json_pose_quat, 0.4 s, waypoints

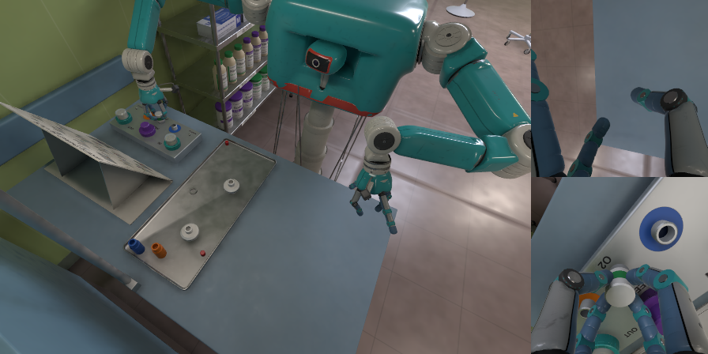R 350 -536 925, 0 1 -100, 99 -13 0, 22, tips 0 -18 122, 18 0 122, 0 18 123, -18 0 122. L 418 272 993, 27 28 -92, 66 -75 -4, 36, tips 0 25 124, 96 0 108, 0 -24 123, -96 0 108. Base. Camera 847 161 1578, -54 -25 -81, -46 88 3
{"right": {"position": [0.350, -0.536, 0.925], "rotation": [0.002, -0.753, -0.658, -0.004], "gripper": 0.022, "thumb": [0.000, -0.018, 0.122], "index": [0.018, 0.000, 0.122], "middle": [0.000, 0.018, 0.123], "ring": [-0.018, 0.000, 0.122]}, "left": {"position": [0.418, 0.272, 0.993], "rotation": [0.087, -0.918, -0.342, -0.180], "gripper": 0.036, "thumb": [0.000, 0.025, 0.124], "index": [0.096, 0.000, 0.108], "middle": [0.000, -0.024, 0.123], "ring": [-0.096, 0.000, 0.108]}, "base": [0.000, 0.000, 0.000]}

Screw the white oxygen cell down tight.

{"right": {"position": [0.350, -0.536, 0.926], "rotation": [0.005, -0.960, -0.279, -0.007], "gripper": 0.007, "thumb": [0.000, 0.003, 0.110], "index": [-0.011, 0.000, 0.103], "middle": [0.000, -0.013, 0.103], "ring": [0.010, 0.000, 0.104]}, "left": {"index": [0.096, 0.000, 0.109], "middle": [0.000, -0.025, 0.123]}}
